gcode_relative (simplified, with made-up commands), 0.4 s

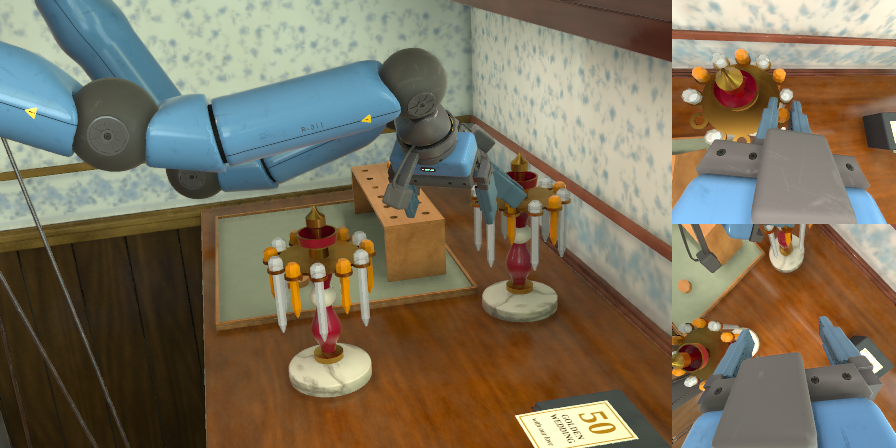R 641 227 276, 2 54 -84, 100 -4 0, 94. L 683 436 224, 69 25 -67, 34 -94 -1, 20. Base. Camera 897 -709 637, -38 85 -36, 92 38 -8

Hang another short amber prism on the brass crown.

T2 G91 G1 X0.5 Y0.4 Z-8.9 A0.0 B0.0 C0.0 S34.5
